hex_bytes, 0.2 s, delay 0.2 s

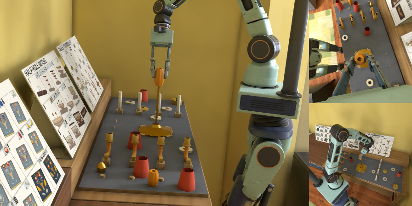R 44 346 1803, 0 92 -40, -100 0 0, 39. Base. Camera 1418, 2 26 97, 100 -6 0

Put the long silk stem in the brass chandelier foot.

7E6800840800800800CA3800800800
